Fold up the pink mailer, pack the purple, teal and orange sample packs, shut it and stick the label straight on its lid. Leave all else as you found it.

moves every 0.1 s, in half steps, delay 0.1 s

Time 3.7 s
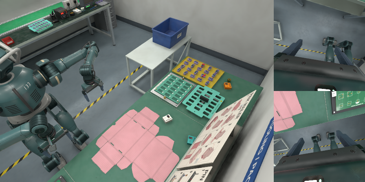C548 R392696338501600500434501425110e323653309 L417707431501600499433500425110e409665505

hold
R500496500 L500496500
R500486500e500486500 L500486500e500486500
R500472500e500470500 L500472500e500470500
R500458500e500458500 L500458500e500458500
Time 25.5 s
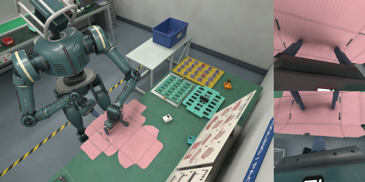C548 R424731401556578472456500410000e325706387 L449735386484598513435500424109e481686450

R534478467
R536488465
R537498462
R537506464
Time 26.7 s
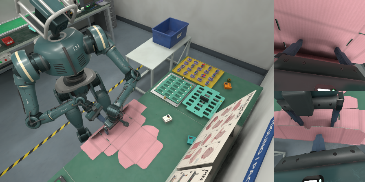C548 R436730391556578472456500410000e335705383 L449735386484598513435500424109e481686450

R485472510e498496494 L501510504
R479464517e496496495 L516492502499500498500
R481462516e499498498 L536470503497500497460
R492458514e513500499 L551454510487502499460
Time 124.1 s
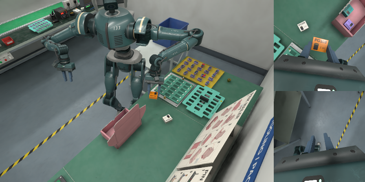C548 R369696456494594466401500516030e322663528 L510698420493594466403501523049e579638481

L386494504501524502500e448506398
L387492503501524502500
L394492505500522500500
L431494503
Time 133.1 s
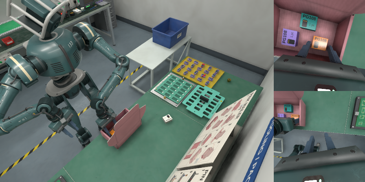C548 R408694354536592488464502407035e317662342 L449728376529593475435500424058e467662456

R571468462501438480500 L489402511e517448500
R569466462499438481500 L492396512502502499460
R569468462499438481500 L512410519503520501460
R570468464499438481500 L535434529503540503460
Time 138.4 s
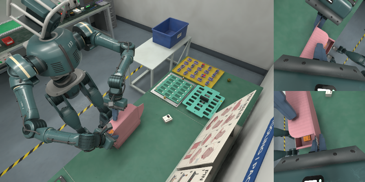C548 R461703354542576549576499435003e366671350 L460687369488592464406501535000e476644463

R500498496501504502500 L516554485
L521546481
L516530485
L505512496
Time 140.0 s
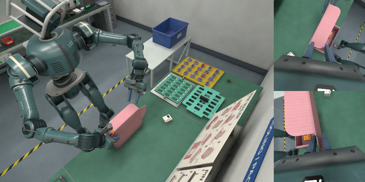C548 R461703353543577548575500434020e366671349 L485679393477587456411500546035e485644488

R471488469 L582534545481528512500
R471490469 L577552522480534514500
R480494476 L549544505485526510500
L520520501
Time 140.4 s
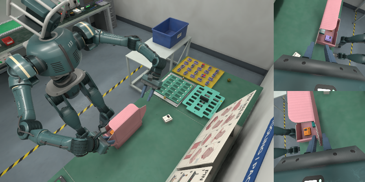C548 R455701347543577548575500434020e362670347 L501686402460577451422500563035e485651494

hold
hold
hold
R500500500
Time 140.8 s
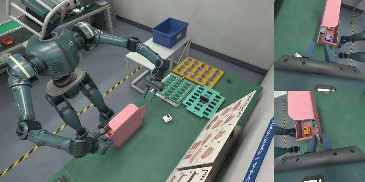C548 R454701347543577548575500434020e361670347 L502687402458576451424500565035e485653492

L495510493500500500485
R497500503497500497500e484498493 L484538476497502497500
R495500504493500494500e480502493 L474562461495504493500
L469564458
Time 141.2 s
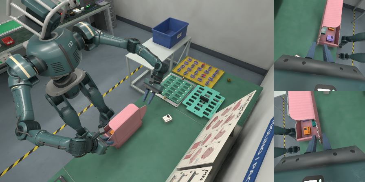C548 R454701347544577547575498434020e360670346 L500693398459576450425502566020e484654491

L472548468
L485528484
hold
hold
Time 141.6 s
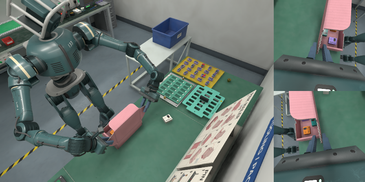C548 R454701347545577546575496434020e359670346 L496701393460577450425504566020e482660487

R500500500500500500480 L500498500500500500480
hold
hold
hold
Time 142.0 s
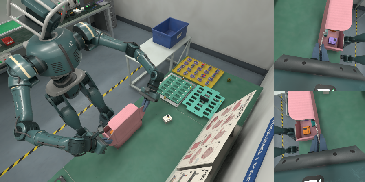C548 R454701347545577546575496434003e359670346 L496701393460577450425504566003e482659487

hold
hold
R498502505502520499500 L497500503500480500500e507498534
R495502508502542499500 L494500507498458501500
R490502513501552497500 L488502509498448501500
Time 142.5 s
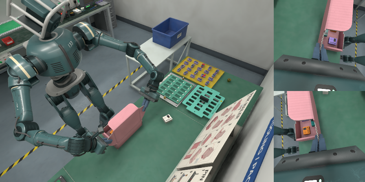C548 R454701347547577544572496430002e357671346 L496701393462577448422504562002e483659489

R492502512501552497500 L488502507498450501500
R494502511502552499500 L487502505498448501500
R494502513502550499500 L487502505499448503500
R497502514502550499500 L488502502499450503500
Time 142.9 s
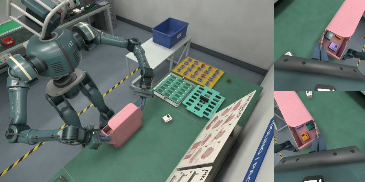C548 R452701349561575524541495409002e345675345 L493701394484575436405505529002e484660502

R497504514501550497500 L487502501498450501500
R499504513501550497500 L486504501498448501500e500496506
R499504515501550497500 L485504499498448501500
R501504514501552497500 L486504497499450503500
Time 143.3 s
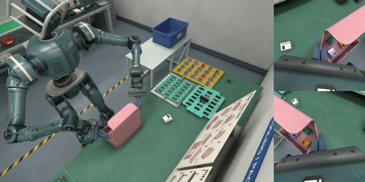C548 R451701352568573500505495400002e341678347 L491701395509573432400505492002e484659507

R503504514501550497500 L486504497499450503500
R503504514503550497500 L487504494498450501500
R505502513502550495500 L487504494496450501500
R505502513500550496500 L489504494496450501500
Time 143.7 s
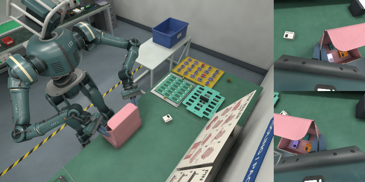C548 R451701355565572475468497405002e345684352 L488701395533571438410503457002e482664503

R505504513500548494500 L489504494496450500500
R503506514498544488500 L486506497490454495500
R498510518490538480500e520528535 L483510500483460489500e480532465
R490516519481528473500e492530529 L481516507475472480500
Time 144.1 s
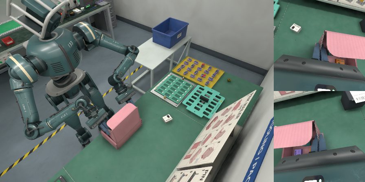C548 R452701358557568453437500423002e354691359 L485702394554567449431500428002e479671493

R486520520474516467500e465532526 L479522512469484471500
R484524519468506463500e449532522 L479526517467494466500
R483526517467500464500e446526521 L481528518467498464500
R485528517465500464500e452524521 L482532515467500464500
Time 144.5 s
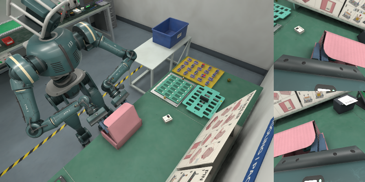C548 R449705361562544435426505432002e348697365 L481705396572543446441496419002e474679493

R486530514465500464500e464520523 L484534515467500464500
R487532511465500464500e477518524 L485536512467500464500
R489530511467500466500e487516522 L487534510469500465500
R495518508479500478500 L491524505481500478500
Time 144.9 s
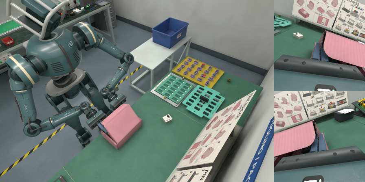C548 R446711364570509429428508431002e340702369 L478711399579508439440492421002e468688497

R500506504
L498504501
hold
L498504501502500499514
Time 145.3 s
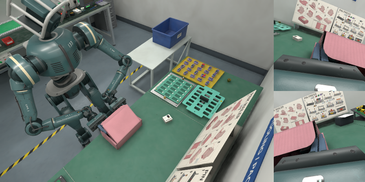C548 R445714365570495428429509430002e340703372 L477713399579494439439491421002e466691496

hold
L500504500
hold
L499502503
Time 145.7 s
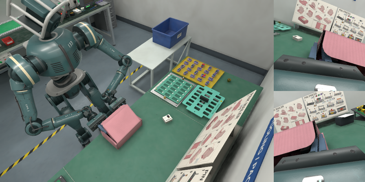C548 R445714365570495429429508430002e340703371 L477714399579494439439491422016e465691496

L475502518
L452504538
L449504552505502502500e498504533
L466504556512508504540e511488545
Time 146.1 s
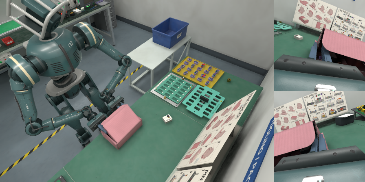C548 R445714365570495429429509430002e340703371 L472714403579495439439492421016e464692498

L495500558521516505500e532462567
L520496557533524507500e548434584
L524480540544532502500e555412580
L516466519552536497500e551402564
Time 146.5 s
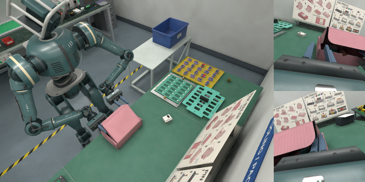C548 R445714365570496429429508430002e340703371 L470714416570511429429503430044e473680516

L510458509555540493500e543396550
L507458506556540495500
L497462493556542495500
L488466475557542497500
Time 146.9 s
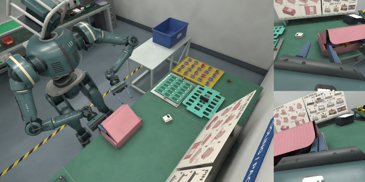C548 R445714365570496429429508430002e340703371 L472706418552535422415526455056e479664523

L482470464555542498500
L477472464558542499500e529402431
Re498502501 L477472464558542499500e521394417
L477470464558542499500e510394410
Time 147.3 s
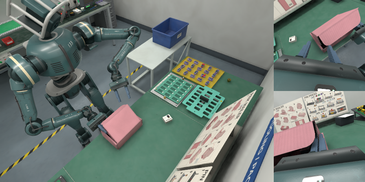C548 R445714365570495429429508430002e340703371 L468700412530565430407538496056e485645515

L475478458557542497500e498406396
L472488451557542497500
L469500441558542499500
L465506438556542500500
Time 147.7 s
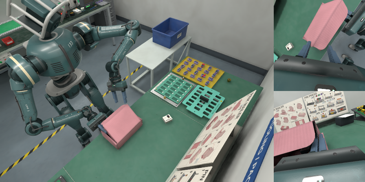C548 R445714365570496429429508430002e340703372 L463695403513589455413532538056e485626493

L463510437554542501500
L467516442549538500500
L477530464530524499500
R500500500499500498514 L490542487
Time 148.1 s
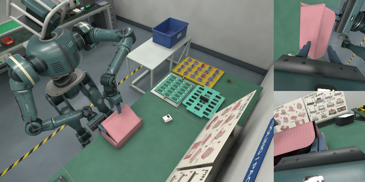C548 R445714365570496429429508430002e340703372 L456697390505599490430510570056e476624464

L503532501
L503514501
hold
R497500503
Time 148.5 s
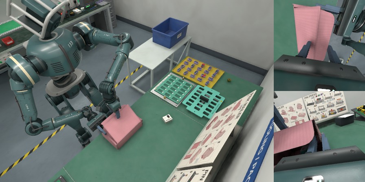C548 R445714365570495429429508430016e340703372 L455702388505600494432507573056e474628460

R480500521
R460502539501498502484
R448504544502494506500
R448502533504490511500
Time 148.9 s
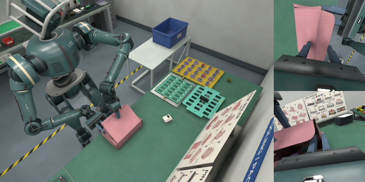C548 R441714369570495429429508430013e337704373 L455703388505600494432508573056e474628460

R455498507511482524500e445466459
R464496484517476538500e444444434
R485498473522474545500e464438430
R508502476526476546500e493442438
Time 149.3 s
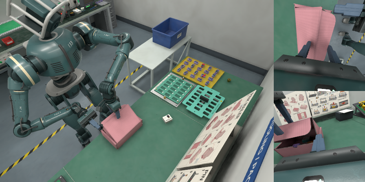C548 R431714371578513438437502422000e325698365 L455703388505600494432508573056e474628460

R526504479527480541500e518452448
R528508485523484536500e532462460
R518516491516490524500 L502508499490500491500
R507522497 L504516499480500482495e504484509
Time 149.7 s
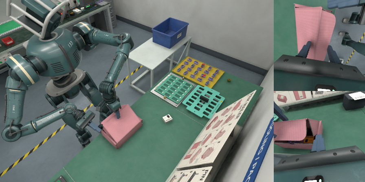C548 R435714367577545455450499413000e327688354 L455703388505600494432508573056e474628460

R500518500 L506520498476500477500
L505520496475500475493
L505520496473500476500
L506522493475500480500
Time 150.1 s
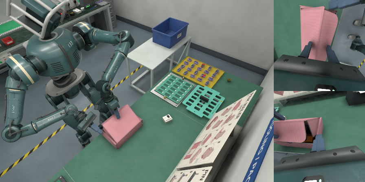C548 R436717367576550458452500413000e328687354 L456706387520596478435530570048e475625462

L509526490483500485500
L513530489490500491500
L510520492496500495500
hold
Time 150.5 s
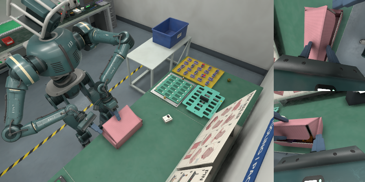C548 R436717367576550458451500413000e328687354 L457710386531589466440546565048e475627461

L504504499
hold
hold
hold
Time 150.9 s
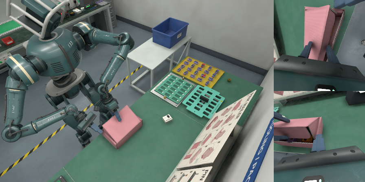C548 R436718367576550458451500413000e328687354 L458711385532588465440547565048e475628461

hold
R502500499
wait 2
L502510499497504497500
L500516500497508497500
L499516503507506506500
L498512505521502515500
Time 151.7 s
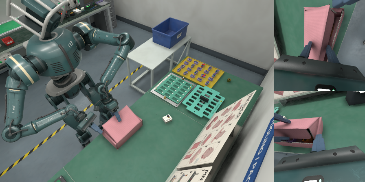C548 R436717367576550458451500413000e328687354 L458713385532587463443549565048e475629462

L498510505527500520500e495500491
L496510506528500521500e494504490
L495510504525500520500e494508490
R500496500500502500500 L495512504520500518521
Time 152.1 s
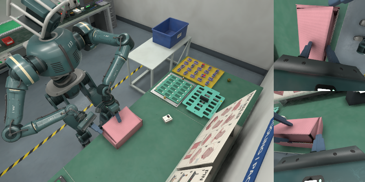C548 R436717367576550458451500413000e328687354 L457714386520595476438531572048e474629460

R496482501501504502500 L494512507513500512500
R489464500502508506500 L491512510
R472456487511510517500 L492512512505500502500
R452454471520510531500 L492514512
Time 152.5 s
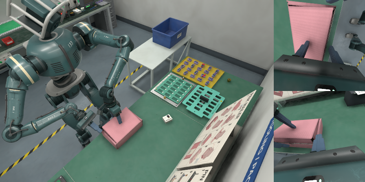C548 R435714367574551456449500414000e329687353 L456716388512598485436520574070e474631459

R442452462525510537500 L491522510503500501500
R444456466525510536500 L494526507500500500500
R465472481516506524500 L495528504
R486488492 L498524501500500500500
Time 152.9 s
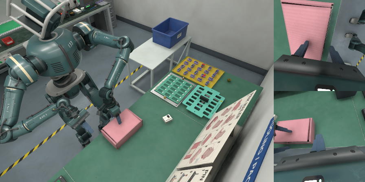C548 R424704361556573461443501418000e328677346 L455720389512598485436519574070e474633459

hold
L498508501
hold
hold
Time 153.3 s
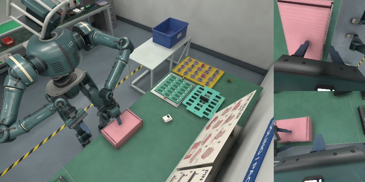C548 R423703360553577463442500418000e328675346 L454722389513598484436521574070e474634459

R461490494511496517500e477466485 L494480507499502498500
R421476490521492533500 L492454512494500496500
R401464489526492539500 L496438519492492497500
R407468493527492537500 L502446532491482499500e516460537
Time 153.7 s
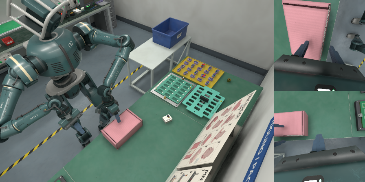C548 R412700358542586472445499416000e324669343 L453716391516597482436524573069e475631460

R443478496518494525500 L517462549489466504500e522466551
R478492498 L527476565488450509500
L532482571487442511500
R500500500 L533482573487442511500
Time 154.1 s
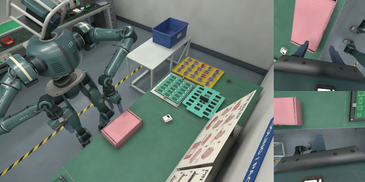C548 R402696358529594482448500414000e317661341 L457708402518596478418526550069e479624471

L530482572487444511500
L530482572488442513500
L532482571488442513500e514494591
L533482573487442511500
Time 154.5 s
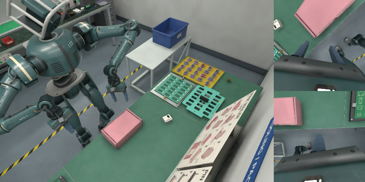C548 R402696358529594482448500415000e317661341 L463704417518595476403521510069e485624489

L531482574487442511500
L530482572487444511500
L532482571487444511500
L533482573487442511500
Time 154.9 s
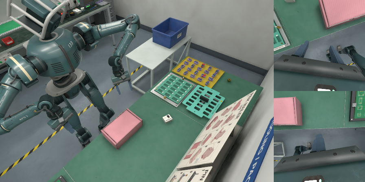C548 R402696358529594482448500415000e318662341 L471700435521594475408510463069e484625515

L532482571487442511500e478510599
L531484568489446511500
L519490542494466507500
L506496515
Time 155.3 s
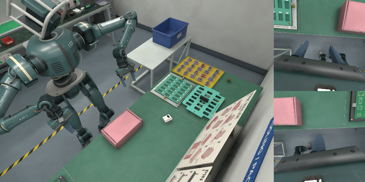C548 R402696358529594482448500415000e317661341 L476697447523594475425500433069e480627530

hold
hold
hold
B501496504
B502490510
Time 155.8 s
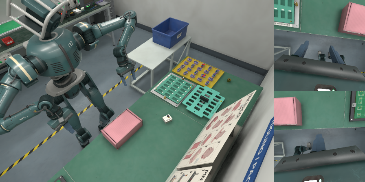C548 R402696358529594482448500415000e318661341 L476697448523594475427500432069e479628533

R499500498 B504482518
L499500498 B505476524
B506471529
B507468532
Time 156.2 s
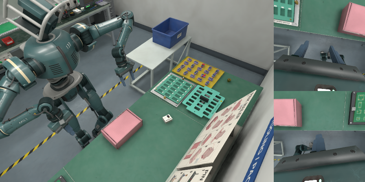C548 R404696354530594484452500412000e320661334 L474697447524594476430500429069e473628532

B508466534
B508465535
B508467533
B507470530
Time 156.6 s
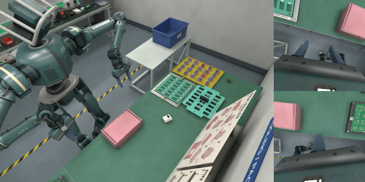C548 R409696345531594487461500408000e327661317 L469697445527594479437500422069e460628530

B506475526
B504481520
B502488512
B501495505
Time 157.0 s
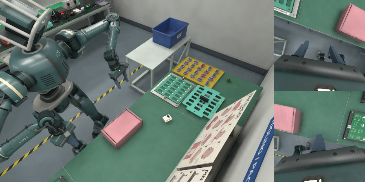C548 R413696339532594489468500405000e334661305 L465697443528594481443500418069e450628527

hold
hold
hold
hold
